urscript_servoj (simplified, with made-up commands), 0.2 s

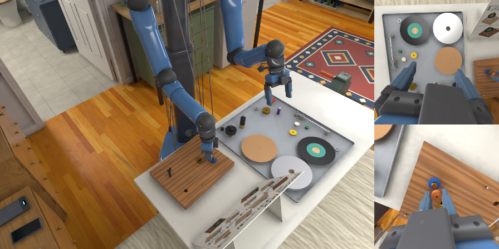R joints -14 21 70 2 -90 -47, 557 -91 87, 2 5 -100, 87 -50 0, 26. L joints 6 10 122 0 -109 0, 524 260 284, 38 4 -92, 10 -99 0, 94. Torso joints 817. Base. Camera 1247 -383 1109, -65 19 -73, 34 94 -6
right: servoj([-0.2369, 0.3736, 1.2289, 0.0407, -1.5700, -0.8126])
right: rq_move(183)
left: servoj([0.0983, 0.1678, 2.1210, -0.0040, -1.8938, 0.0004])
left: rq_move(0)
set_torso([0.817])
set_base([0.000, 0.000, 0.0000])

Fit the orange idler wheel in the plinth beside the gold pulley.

right: servoj([-0.2373, 0.3754, 1.2094, 0.0401, -1.5523, -0.8131])
right: rq_move(255)
set_base([0.000, 0.000, 0.0002])
